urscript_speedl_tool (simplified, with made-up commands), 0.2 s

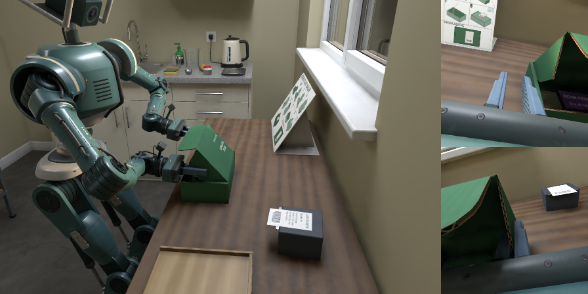R -64 505 931, 99 8 -11, -11 -1 -99, 3. L -93 500 1226, 96 22 -14, -16 4 -99, 24. Base. Camera 618, -1 41 91, 100 2 0

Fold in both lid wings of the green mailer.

right: speedl(in_tool([0.000, 0.000, 0.000, 0.00, 0.00, 0.00]), a=5)
right: rq_move(242)
left: speedl(in_tool([0.016, -0.041, 0.112, -0.09, -0.50, 0.49]), a=5)
left: rq_move(198)
set_base([0.000, 0.000, 0.00])
